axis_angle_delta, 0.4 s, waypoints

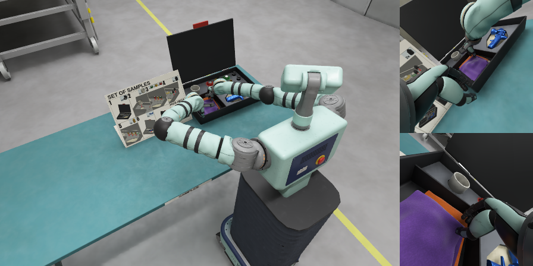R 699 -49 38, 7 2 -100, 96 -26 6, 20, tips 13 23 104, 18 56 105, 4 56 105. L 519 118 137, -15 -22 -96, -93 37 6, 16, tips 13 -25 104, 18 -54 105, 3 -54 105. Base. Camera -384 678 1180, 57 -34 -75, -52 -86 0

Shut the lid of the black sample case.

right position: 0.5 -0.3 1.3; rotation: -0.37 -0.87 0.32 2.8; gripper: 2.6; thumb: 0.0 -0.3 0.0; index: 0.0 0.3 0.0; middle: 0.0 0.3 0.0
left position: 0.0 0.0 0.0; rotation: 0.98 0.17 -0.09 0.1; gripper: 1.6; thumb: 0.0 0.0 0.0; index: 0.0 0.0 0.0; middle: 0.0 0.0 0.0
base: 0.0 0.0 0.0
